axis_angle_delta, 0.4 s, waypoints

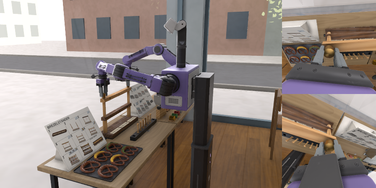R 618 -334 336, 0 0 -100, 53 -85 0, 33. L 618 64 336, 0 1 -100, -24 -97 -1, 33. Base. Camera -391 1602 792, 40 -88 -24, -91 -41 -1

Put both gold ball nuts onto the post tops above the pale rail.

right position: 0.0 0.0 -0.1; rotation: 0.00 0.00 -1.00 62.7; gripper: 2.9
left position: 0.0 0.0 -0.1; rotation: 0.00 0.00 -1.00 62.6; gripper: 2.9
base: 0.0 0.0 0.0
